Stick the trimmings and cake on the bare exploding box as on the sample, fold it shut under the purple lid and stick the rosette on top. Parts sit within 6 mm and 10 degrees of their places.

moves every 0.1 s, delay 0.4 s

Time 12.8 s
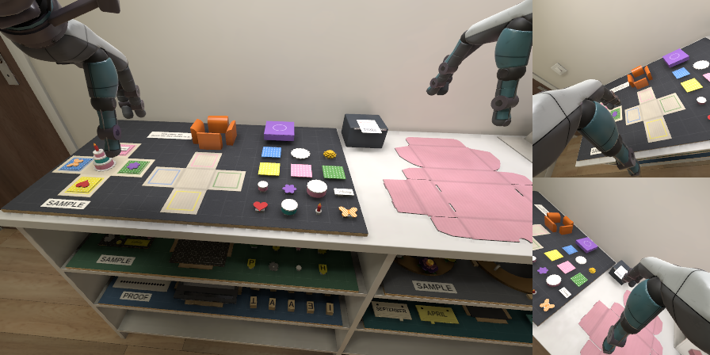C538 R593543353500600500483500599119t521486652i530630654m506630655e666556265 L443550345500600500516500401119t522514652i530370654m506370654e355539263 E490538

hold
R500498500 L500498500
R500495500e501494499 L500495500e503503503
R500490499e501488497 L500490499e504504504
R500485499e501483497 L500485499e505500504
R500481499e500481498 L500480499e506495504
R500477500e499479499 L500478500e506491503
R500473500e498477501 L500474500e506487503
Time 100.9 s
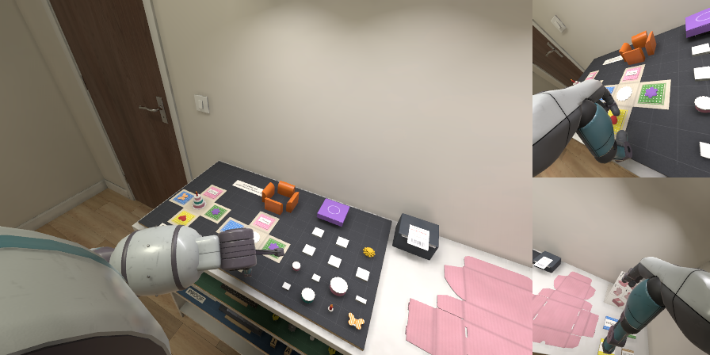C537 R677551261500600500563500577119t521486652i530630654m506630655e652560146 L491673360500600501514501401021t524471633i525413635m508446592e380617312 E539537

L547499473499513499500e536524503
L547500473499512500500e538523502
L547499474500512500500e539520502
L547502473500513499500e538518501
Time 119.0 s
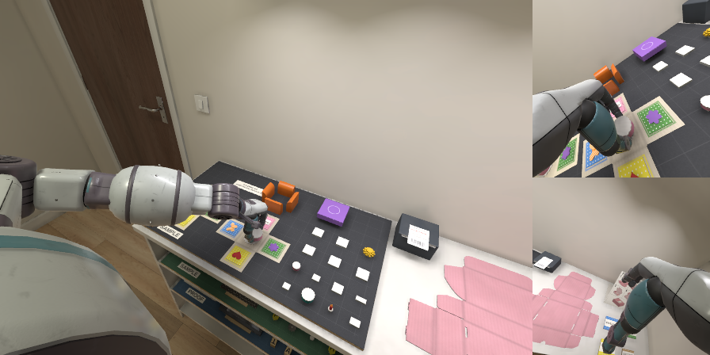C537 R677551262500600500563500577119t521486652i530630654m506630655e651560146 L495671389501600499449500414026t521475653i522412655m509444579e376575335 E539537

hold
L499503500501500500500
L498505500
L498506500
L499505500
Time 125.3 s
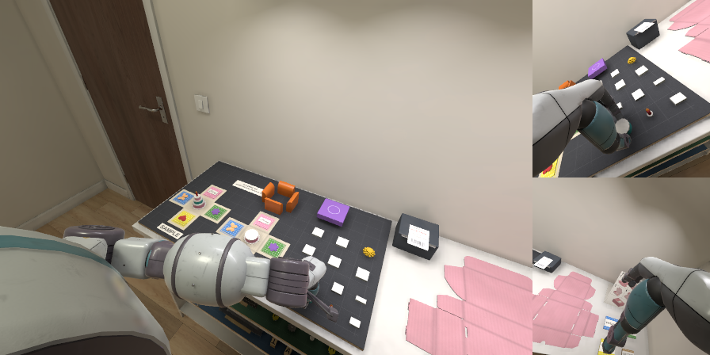C537 R677551261500600500563500577119t521486652i530630654m506630655e651560146 L535673335500600500449500414017t521470653i523419655m509446590e406620332 E539537

L491488512
L484487520m500500496
L477488529e474465510
L472489536m500500497
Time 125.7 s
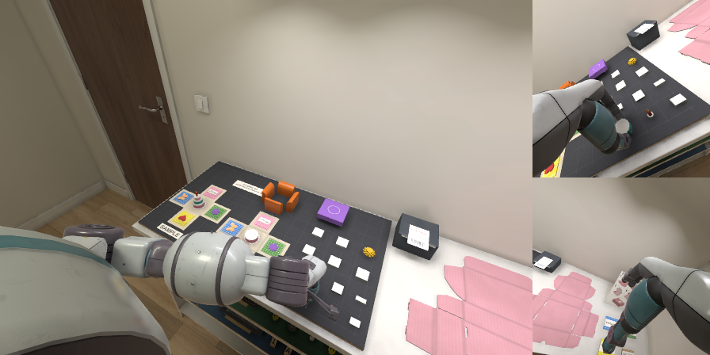C537 R677551261500600500563500577119t521486652i530630654m506630655e651560146 L535671335501600500449501414017t521469653i523419655m509446586e406620332 E539537

L470491539m500499498
L469494539
L469496540
L470497540
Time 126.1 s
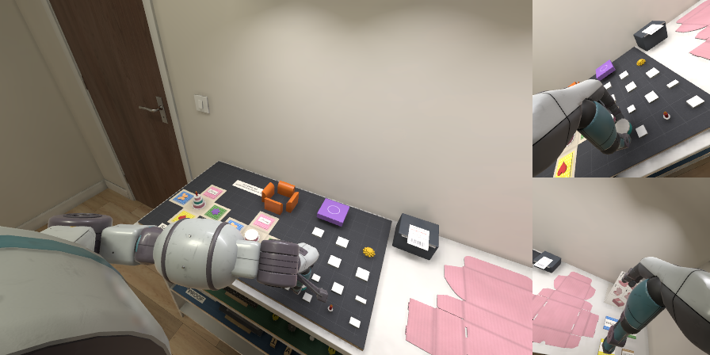C537 R677551261500600500563500577119t521486652i530630654m506630655e651560146 L529666343500600500449501414017t521469653i523419655m509446581e399611335 E539537

L469499540
L469501539
L470501540
L470503539
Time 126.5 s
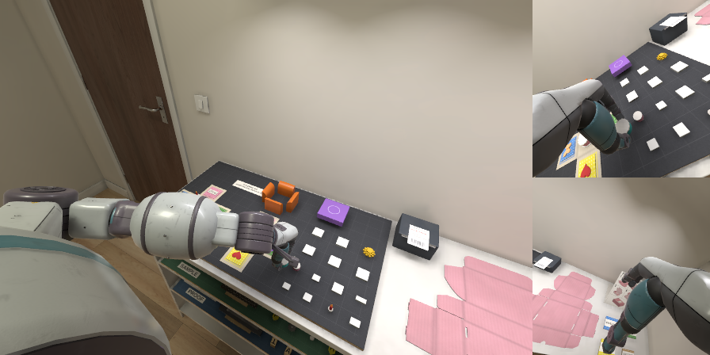C537 R677551261500600500563500577119t521486652i530630654m506630655e651560146 L516664359500600500449500414017t521469653i523419655m509445579e387594336 E539537

L473505534500500500500
L478506529
L485506521
L490507513
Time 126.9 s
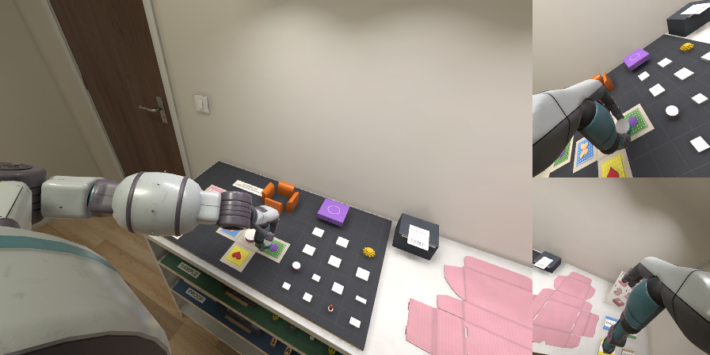C537 R677551261500600500563500577119t521486652i530630654m506630655e651560146 L504664376500600500449500414017t521469653i523419655m509445579e378579336 E539537

L495505505
hold
hold
Lt502488497i501512497m500500499
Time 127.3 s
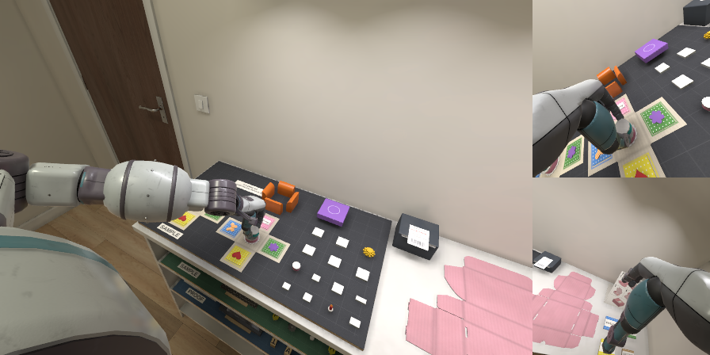C537 R677551261500600500563500577119t521486652i530630654m506630655e651560146 L494666389500600500449500414017t521469653i523419655m509445579e375572335 E539537

hold
L500502500
L500504501
L499506501
